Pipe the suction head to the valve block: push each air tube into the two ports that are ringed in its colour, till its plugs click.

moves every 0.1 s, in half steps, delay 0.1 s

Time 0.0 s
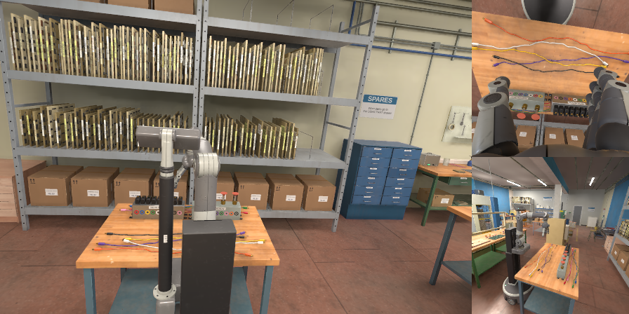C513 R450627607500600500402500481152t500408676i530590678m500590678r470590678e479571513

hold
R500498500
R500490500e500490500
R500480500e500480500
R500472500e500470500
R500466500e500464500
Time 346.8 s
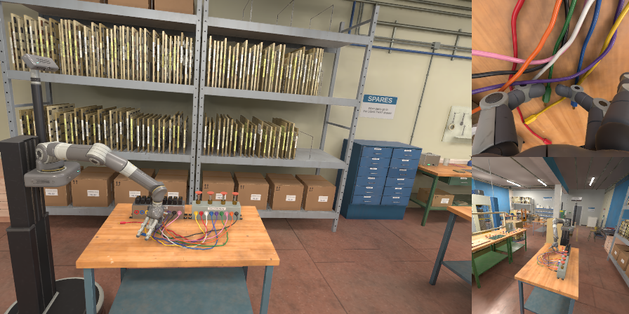C513 R391722632493600498468496405017t500479658i530624657m500519660r470625657e326593599

R500506498
hold
Rt500505500m500496500
Rm500495500
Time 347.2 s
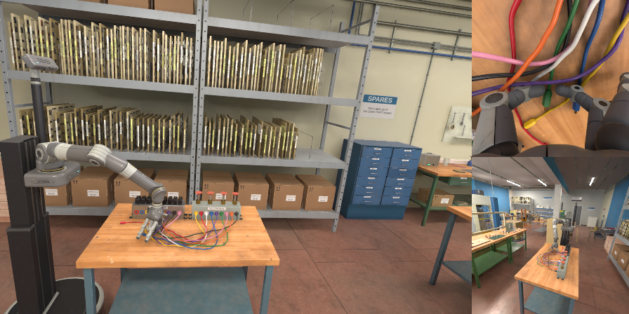C513 R391724632493600498468496405017t500478658i530624657m500519660r470625657e326594599

R500502498t500505500m500495500
Rt500504500m500495500
Rt500504500m500495500
Rt500504500m500495500
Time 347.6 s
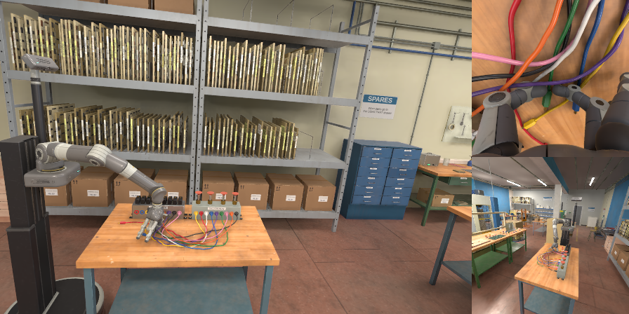C513 R391724632494600498468496405007t500483658i530624657m500513660r470625657e326594599

Rt500505499m500495500
Rt500505499m500495500
Rt500505499m500495500
Rt500501499m500499499
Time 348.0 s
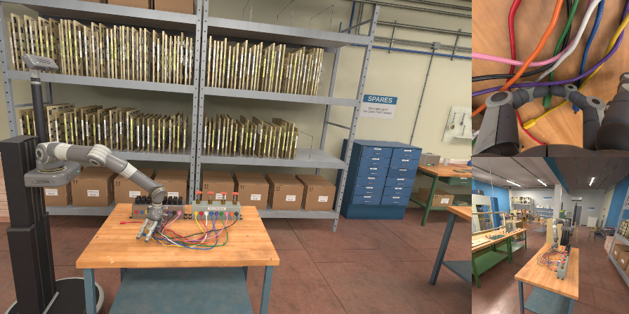C513 R391724632494600498468496405000t500486659i530624657m500508661r470625657e326594599

R500502498t500507496i500497503m500490494r500498502
Rt500512492i500493506m500482488r500494505
R500498500t500516489i500493506m500476483r500491508
R500480500i500492506r500492507
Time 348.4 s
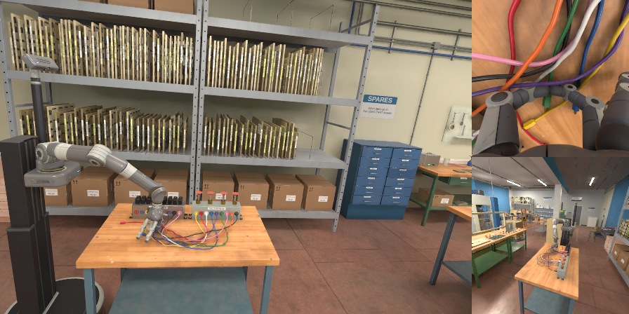C513 R391724632493600498468496405000t500486659i530622660m500507661r470623659e326594599

R500462500t500516490i500492506r500492506
R500454500i500492506r500492506
R500460500i500492505
R500476502i500492505r500498501
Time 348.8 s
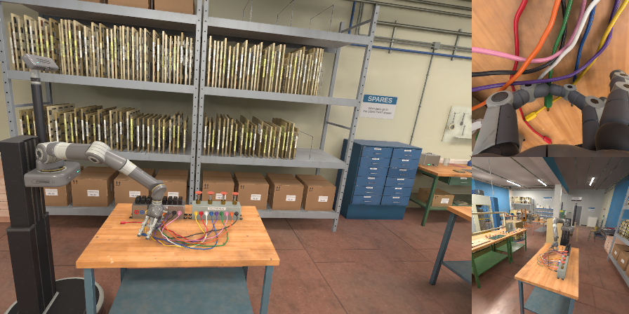C513 R391717631494600498468496406000t500487659i530612667m500507661r470610669e325589598

Ri500492505m500476483
Ri500492504
Rr500497502
Ri500496502r500495503
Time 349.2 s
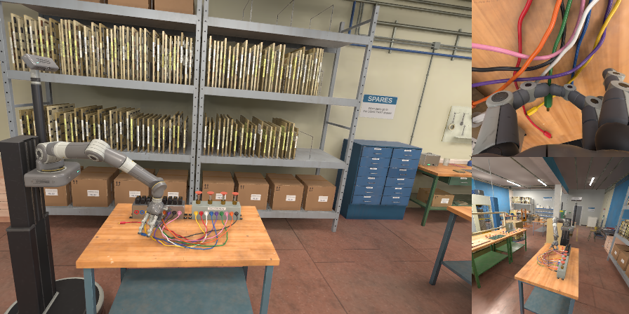C513 R391714632493600498468496406000t500487659i530602673m500507661r470608670e324587598

R498498502502506498500i500495502
R494496508504514496500r500498501
R488494512504524494500r500498501
R484494518506530494500
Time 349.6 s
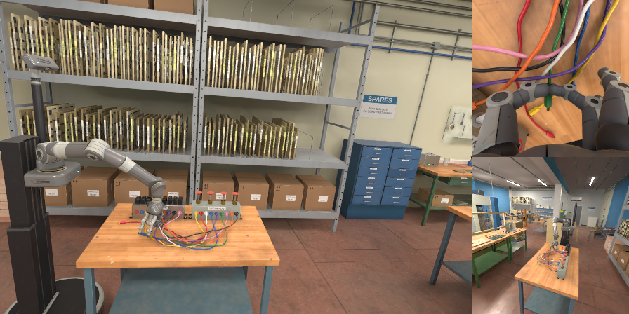C513 R391714633495600499463497407000t500487659i530596676m500507661r470603673e324586597

R483492520506534492500t500516489r500498501
R481492520506536492500
R481490520506536492500r500498501
R481492520504536490500
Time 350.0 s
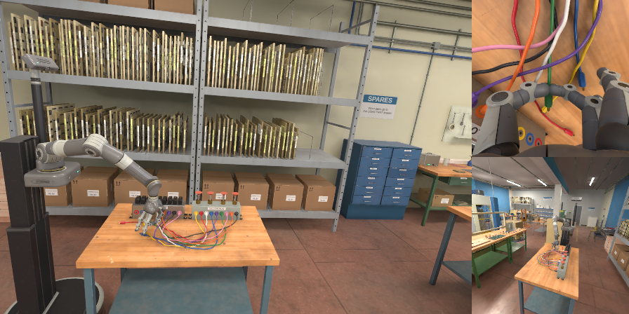C513 R387712637501600504440504420000t500487659i530595676m500507661r470601674e322579597

R481494520504536490500
R483492522502536490500r500498500
R483492522502536490500
R481492522502534490500r500498501
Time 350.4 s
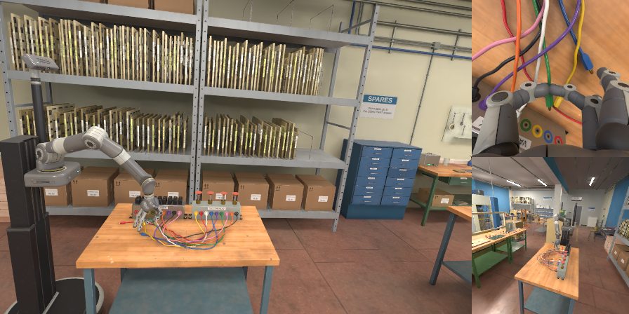C513 R384711641510599506421511440000t500487659i530595676m500507661r470599675e320569602

R481492520500534490500r500496502
R483492522500536490500
R483496530498536490500
R483502542498534492500e499470618
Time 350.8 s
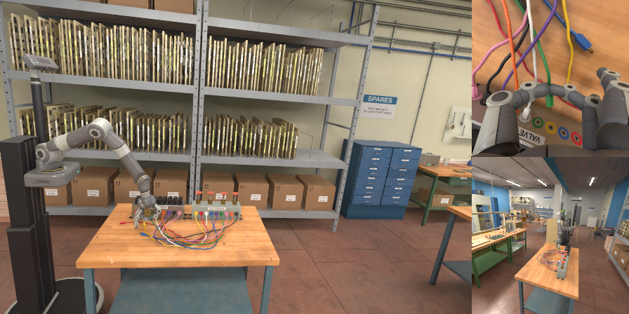C513 R380709646519598503409519463000t500487659i530595676m500507661r470596676e320559616

R485506550498528492500e497484610
R489510548498518494500e498498594
R493508534498510498500
hold
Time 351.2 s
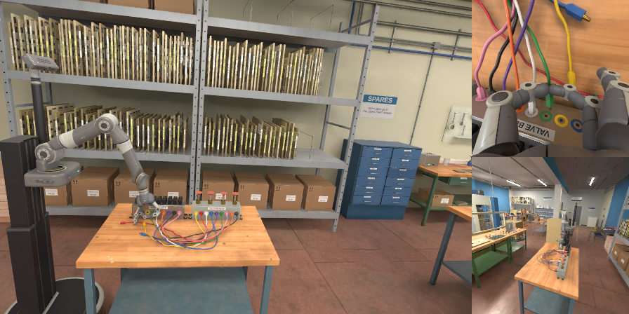C513 R377711655525597498405524483000t500487659i530595676m500507661r470595676e319555639

hold
R500500498
hold
hold
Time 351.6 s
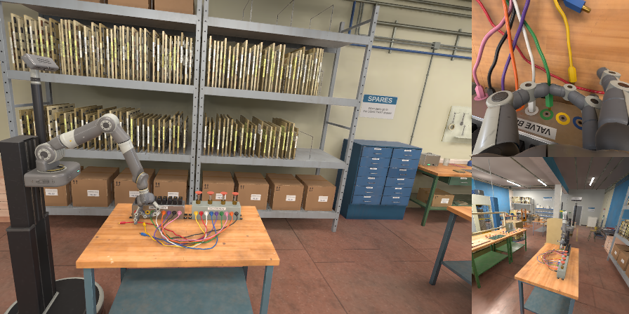C513 R377711657525597497404524484000t500487659i530595676m500507661r470595676e319556642

R500500502500504500500
R500502506500506500500
R500502508500508500500
R500502510502510498500
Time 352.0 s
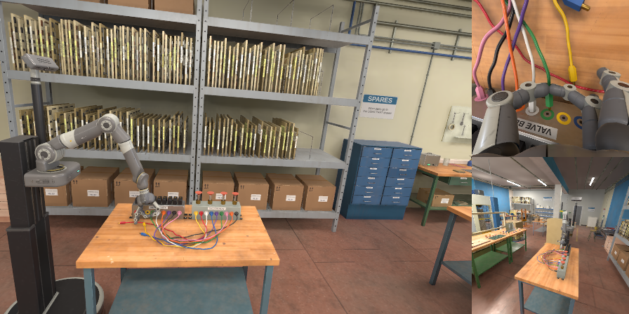C513 R377712657525597497404524486000t500487659i530595676m500507661r470595676e319556643

R500502508502508498500
R498502506500508500500
R498500508
R500500508
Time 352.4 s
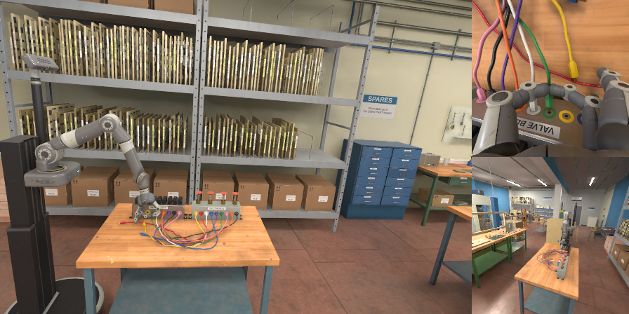C513 R377712659525597496403525493000t500487659i530595676m500507661r470595676e319556646

R500500508
R498500510
R498498510
R498498508
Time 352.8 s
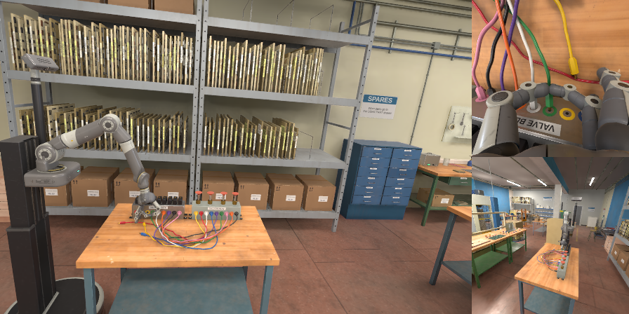C513 R377712661525597496403525494000t500487659i530595676m500507661r470595676e319557648

R500500506
Rt500515490m500477484
Rt500513492i500501499m500480487r500502499
Rt500511494i500504498m500484490r500504498
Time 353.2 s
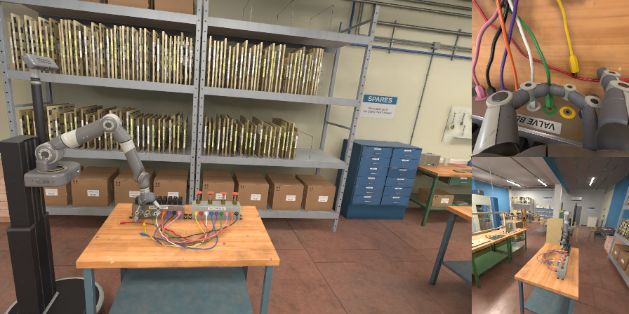C513 R377712662525597496403525494000t500487659i530595676m500507661r470595676e319557648

R498498504t500509495i500507497m500487492r500507496
R496498510504494500500t500507496i500510495m500490494r500509495
R494496516508484500500i500509495m500489493r500509495
R493496522506486500500t500508495i500507496m500488493r500508496
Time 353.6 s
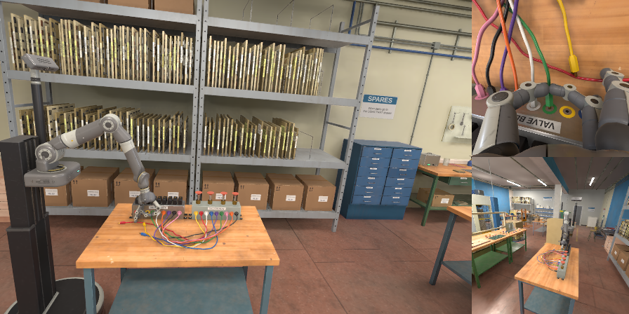C513 R376712662525597497403525492000t500486659i530601673m500507661r470601673e319556647

R495498524t500509494m500487492
R495500530
R493500536t500510494m500486491
R493498536m500485491r500499500
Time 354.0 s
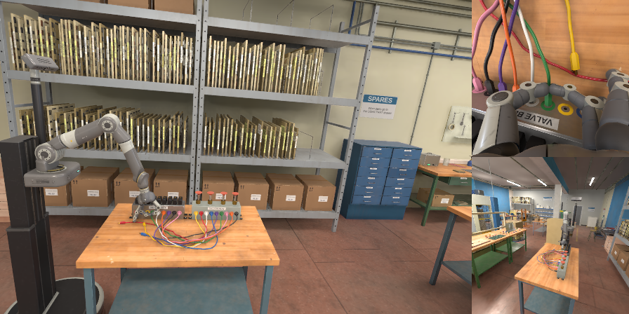C513 R376712664525597500404525487000t500486659i530608669m500507661r470609669e319556646

R493498544502500500500t500511493i500499501m500485490r500499500
R493498546t500509494m500487492
Rt500506496i500501500m500491495r500503498
R493498536t500505497i500504497m500493496r500506496
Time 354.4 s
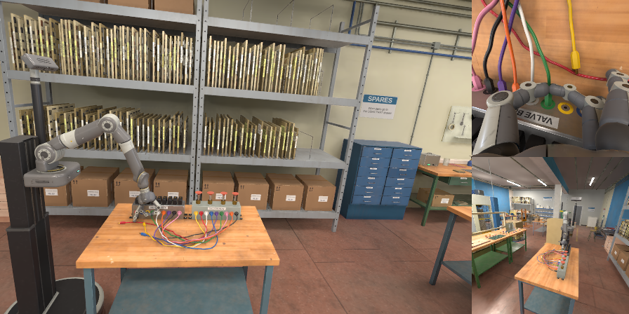C513 R376712664525597501404524487000t500486659i530608670m500507661r470606671e319556645

R495498524i500506496r500508495
R496498514i500506496r500508495
R498498506m500492495
R498498500t500506496m500491495
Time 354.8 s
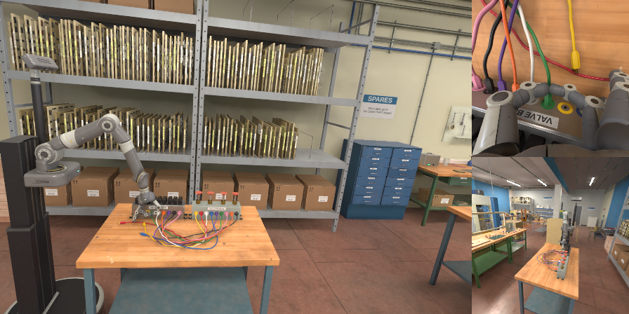C513 R376712664525597501404525487000t500486660i530613666m500507662r470612667e319556644

R498498500t500507496r500501499
R498500498i500499500m500490494r500499500
R500500498t500508495m500489493r500498501
Ri500498501r500498501
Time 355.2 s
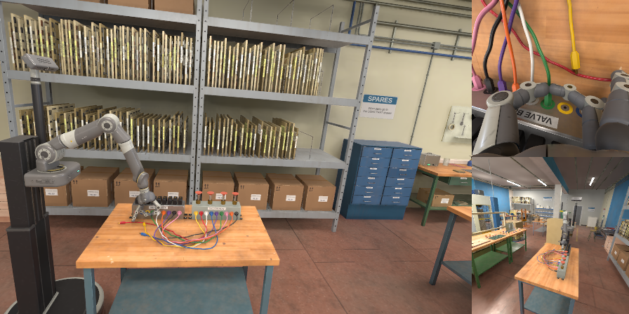C513 R376712664525597502404525486000t500486660i530614665m500507662r470613666e319556644

Ri500495503m500488492r500496503
Rt500509494i500493505m500487492r500496503
R498500500t500506495i500498502m500491493r500498501
R498500502t500500497i500508495m500501497r500508495
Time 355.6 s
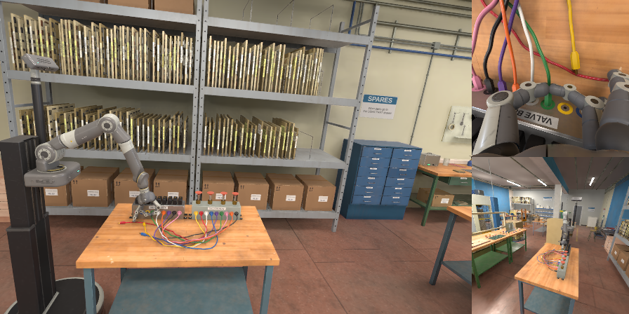C513 R376712664525597501404525487000t500486660i530609669m500507661r470609668e319556644

R498500504t500494498i500515489m500510498r500507496
R498498506t500493499m500511499r500506496
R496482498t500493500i500508493m500510501r500505495
R494464486i500503497r500507494
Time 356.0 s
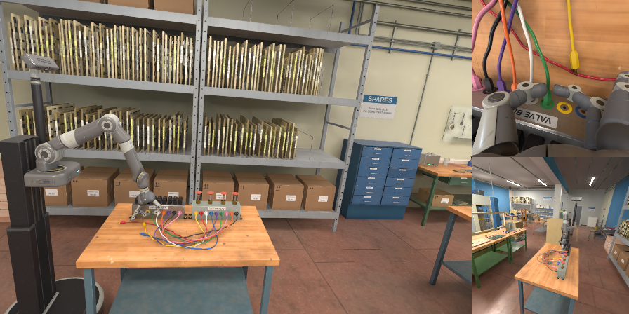C513 R375711664524597501404524486011t500481658i530623659m500516659r470617664e319556644

R491454476500498502500t500498500m500501500
R489456470500494506500i500502498r500506495
R489474470500486512500t500501500i500504496r500504496
R489492476502478518500t500501500r500502498
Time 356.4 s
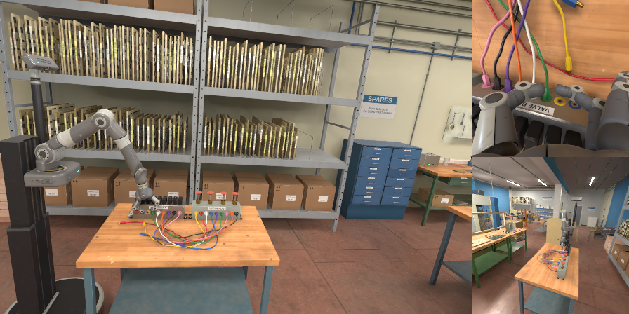C513 R373702659522598502404522483017t500479658i530622660m500519660r470623658e316550634

R489502480501474522500
R489504480499472522500r500503497
R489504480497472522500
R488504482497474522500
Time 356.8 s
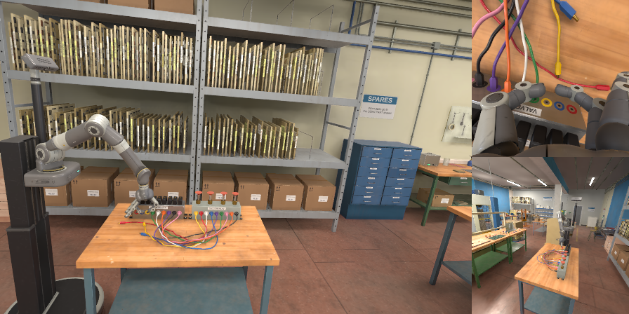C513 R370702654506600504407507463016t500479657i530622659m500518660r470622659e317556614

R490504486498480518500
R492504490498486512500
R494502496500492506500
R498500498500496502500
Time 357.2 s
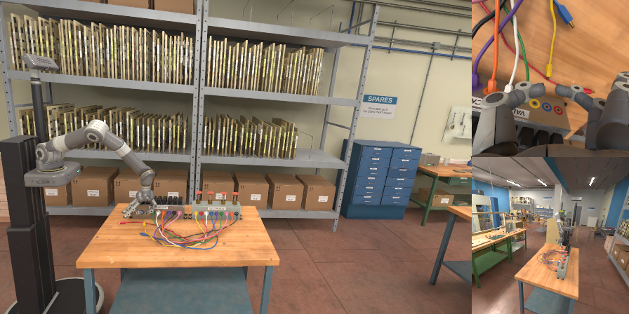C513 R368703651493600502413495451016t500479657i530622659m500518660r470622659e319562607

hold
hold
R504518490
R509538480500502500500
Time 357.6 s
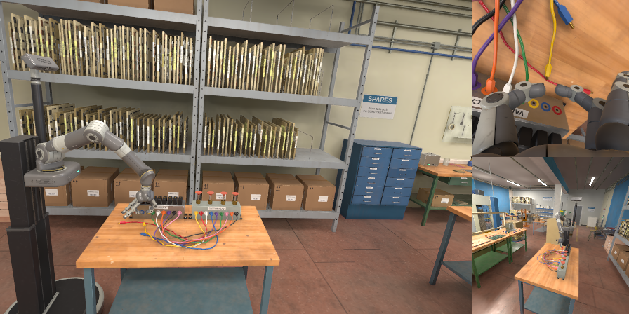C513 R368703651493600502414495450016t500479657i530622659m500518660r470622659e319563606

R511558472
R513568472
R506564482
R502550494
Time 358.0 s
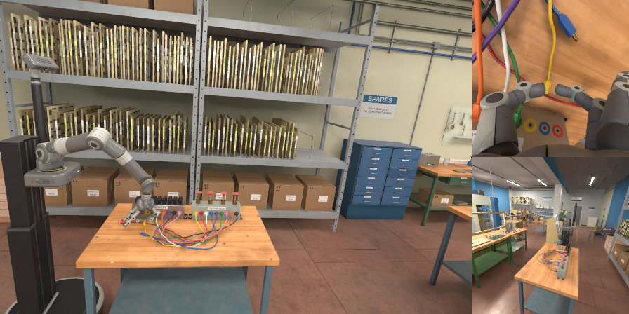C513 R370716645492600502413494450016t500479657i530622659m500518660r470622659e322572604

R500536500
R500526500
R500514500t500500501
R500506500
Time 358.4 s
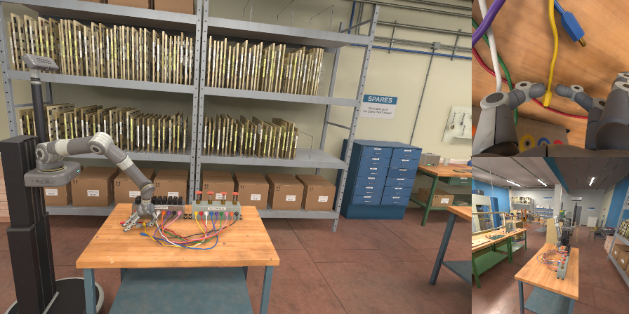C513 R370724645493600502413495450016t500479657i530622659m500518660r470622659e325578605

hold
Rt500504500i500503497m500496500r500502498
Rt500505500m500495500
hold
Rt500504500i500503497m500495500r500503497
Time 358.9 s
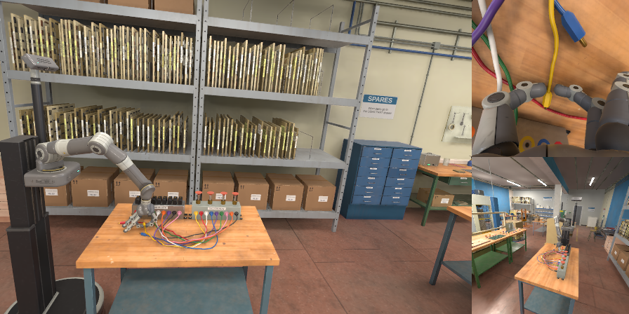C513 R370724645493600502413495450010t500482658i530622660m500516660r470621660e325579605

Rt500504500m500495500
Rm500495500
Rt500504499m500495500
Rt500505499m500495500
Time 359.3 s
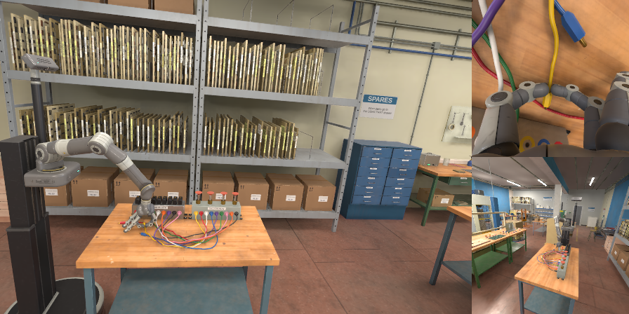C513 R370724645493600502413495450001t500486658i530621661m500510660r470621661e325579605

Rm500495500
R500502500t500501499m500499499
Rt500507496i500502498m500490494r500502498
Rt500512492i500499501m500482488r500499501
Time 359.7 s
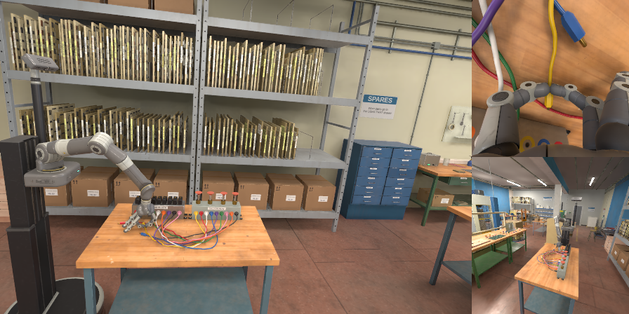C513 R370724645493600502413495450000t500487659i530621661m500508661r470621661e325579605

R500498500t500516489i500495504m500476483r500495504
R500480500i500493505r500493505
R500462500i500492506r500493506
R498456502i500492505r500492505
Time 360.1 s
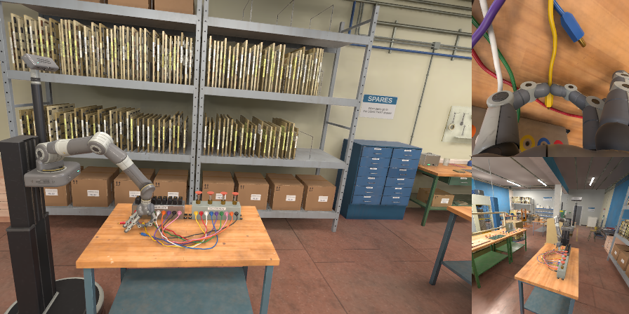C513 R370722645493600502413495451000t500487659i530615665m500508661r470615665e324578605

R498460502i500492505r500493505
R500476500500500500500i500494504r500497502
Ri500493504
R500500500i500495503r500503498
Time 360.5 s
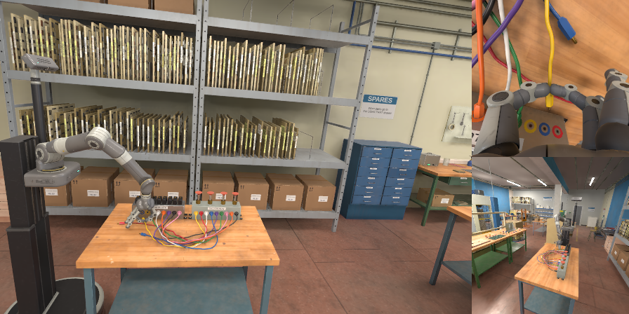C513 R370714645494600502413495451000t500487659i530606671m500508661r470605672e322571604

hold
Ri500498501
R500498502502506496500
R498498506504512490500
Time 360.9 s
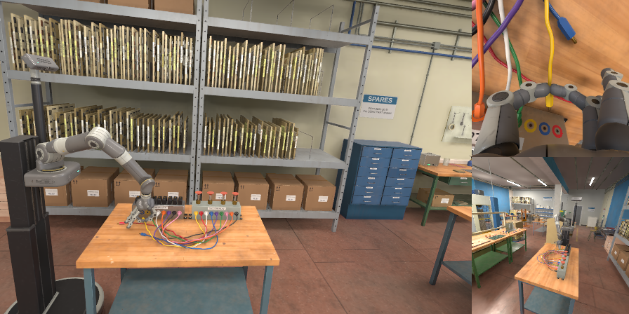C513 R370714645493600502413495451000t500487659i530601674m500508661r470606672e322572604

R496496508504520486500i500498500
R496494512506524482500
R496494514507526480500i500497501
R494496514507526480500i500496502
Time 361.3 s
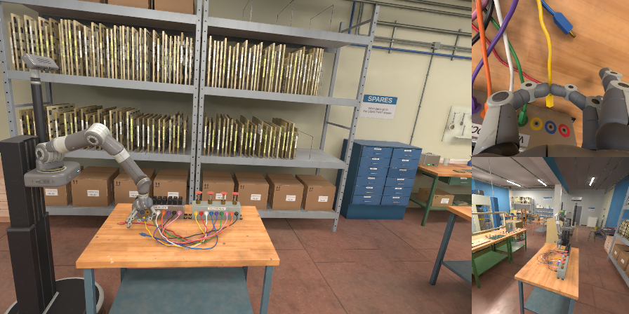C513 R370714647504600506407506463000t500487659i530598675m500508661r470606672e320566606

R494496516504522482500
R494496516502520482500
R495494522500516486500
R495494534500510492500
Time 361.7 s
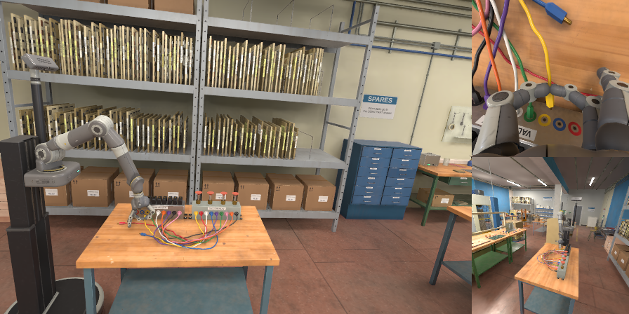C513 R369713650520598508404521481000t500487659i530595676m500508661r470606672e319556624

R497496530
R500500512500502500500
R500500500
hold
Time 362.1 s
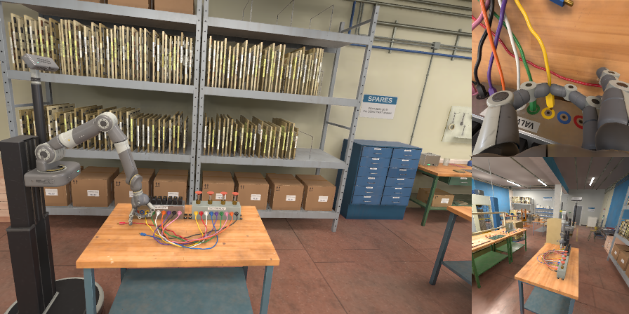C513 R369712656523597507404524486000t500487659i530594677m500508661r470606672e318553638

hold
R500500504498502500500
R500498506498506500500
R500498508498508498500
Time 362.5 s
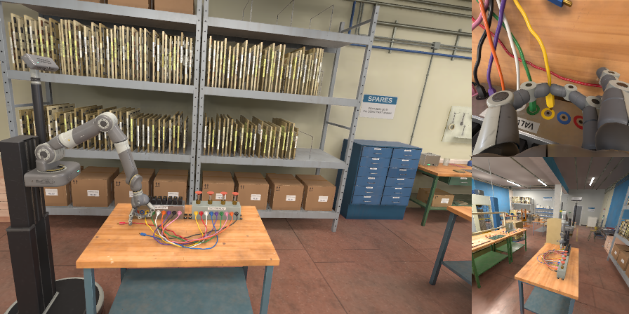C513 R368712656523597507404524486000t500487659i530594677m500508661r470606672e318553639

R500498510498508498500
R500498510498508500500
R500498506498508500500
R498500506
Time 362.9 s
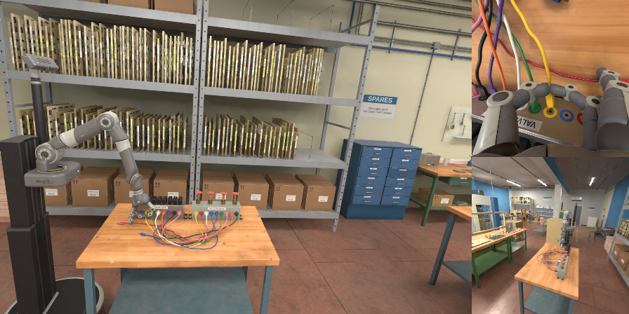C513 R368712658524597504403525492000t500487659i530594677m500508661r470606672e317553645

R498500510
R498500510
R500500508
R498500508
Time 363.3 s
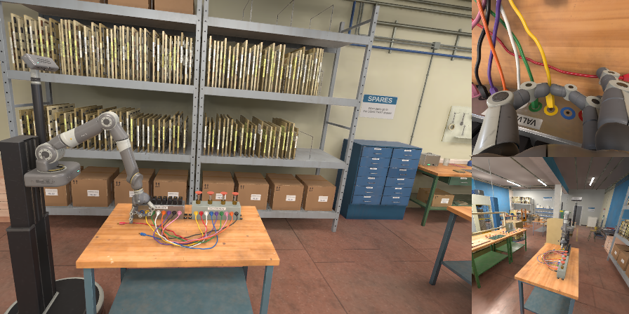C513 R368712659524597503403525493000t500487659i530594677m500508661r470606672e316553649

R498500508
R498500508
hold
hold
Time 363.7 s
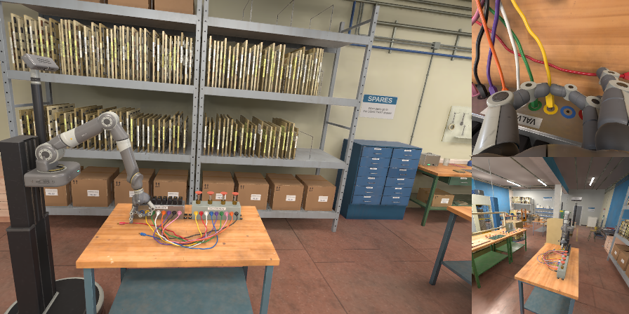C513 R368712660524597503403525494000t500487659i530594677m500508661r470606672e316553650

R496498512496494500500
R492500520492488500500
R491500526494490500500
R493500526
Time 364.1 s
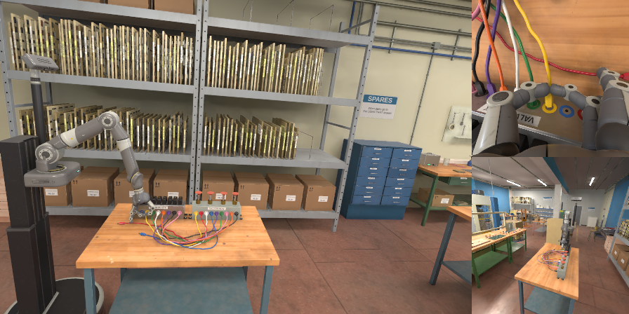C513 R367712661524597501404524489000t500487659i530594677m500508661r470606672e316553653

R495498530t500514490m500478484
R495500536t500512492i500502499m500481488r500503498
R495500538t500511493i500505498m500483490r500504497
R493500542t500508494i500507496m500487492r500506496
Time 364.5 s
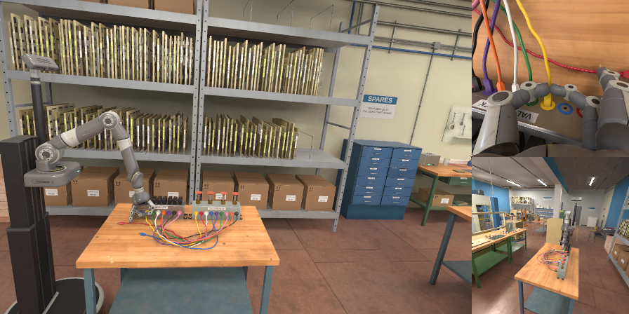C513 R367712663524597500404524487000t500487659i530595676m500508661r470606671e315553656

R493500544t500506496i500509495m500491495r500507495
R493498542t500504497i500511494m500493496r500509493
R495498532i500511494r500510493
R498498520i500509494r500510493
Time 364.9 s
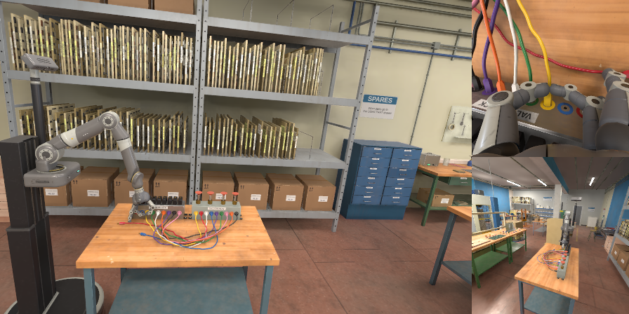C513 R367712663524597501404524487000t500487659i530605671m500508661r470609670e315553655

R498498510i500506496
R498498502t500505497i500504497r500506495
R500500498i500503498r500504497
R500500500r500501499
